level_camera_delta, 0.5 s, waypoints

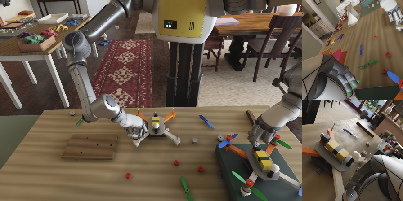R -89 637 591, -1 100 1, 99 0 14, 19, tips 15 31 134, 26 66 136, 6 66 135, -11 46 60. L 360 493 431, 0 100 -1, 88 0 47, 31, tips 15 -27 134, 25 -74 135, 7 -74 135, -11 -44 71. Base. Camera 1532, -2 59 80, 100 3 0

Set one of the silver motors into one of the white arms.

R499522500500500500485t501515496i498490497m500495498r500500500 L500500500t500501500i500501500m500499500r500500499 B500500500
